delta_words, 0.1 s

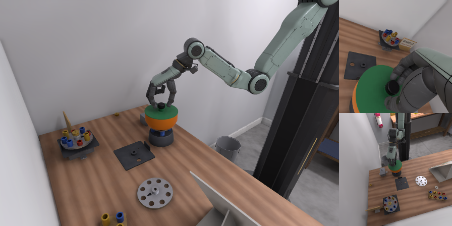R -21 348 715, 0 100 0, -100 0 -7, 39, tips 19 27 149, 31 86 150, 8 85 150, -14 50 77. Base. Camera 1401, 2 48 88, 100 -3 0

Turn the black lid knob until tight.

R near 1 tipaway 0 close 1t500501500i500500500m500500500r500499503 B500500500
